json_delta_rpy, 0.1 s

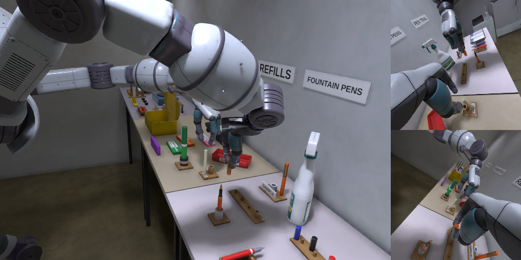R 604 -610 189, 5 7 -100, 51 86 8, 1, tips 21 42 152, 24 71 154, 9 56 79. L 704 -411 170, 1 0 -100, -6 100 0, 14, tips 21 -34 153, 23 -82 155, 9 -54 93. Camera 26 -1035 559, 66 66 -36, 72 -69 3

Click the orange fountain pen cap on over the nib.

{"right": {"position": {"x": -8.1, "y": -2.5, "z": 2.6}, "rotation": {"roll": 0.1, "pitch": 0.1, "yaw": 3.8}, "grip": 0.00}, "left": {"position": {"x": 0.0, "y": -0.1, "z": 0.0}}}
